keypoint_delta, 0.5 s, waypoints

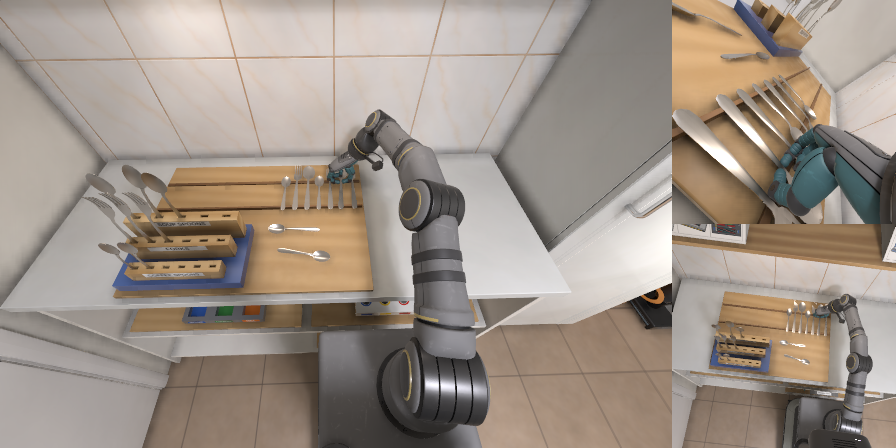R 14 580 593, 3 100 3, -100 3 -2, 0, tips 14 30 90, 16 47 91, 5 37 56. Base. Head -2 53. Camera 594, 0 80 60, 100 0 0

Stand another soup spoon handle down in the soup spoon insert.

R468454478505497535496497534t500502499i500497499m500500499 B500500500
